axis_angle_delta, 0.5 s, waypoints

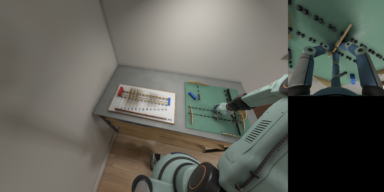R 448 -276 29, 17 -5 -98, 1 100 -5, 19, tips 0 -18 147, 15 9 147, -15 8 147. Base. Camera 37 224 737, 53 11 -84, 20 -98 0

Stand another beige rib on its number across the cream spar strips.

position: 0.0 -0.1 -0.1; rotation: -0.82 -0.58 -0.03 0.1; gripper: 0.0; thumb: 0.0 0.7 0.0; index: -0.7 -0.3 0.0; middle: 0.5 -0.2 0.0
base: 0.0 0.0 0.0
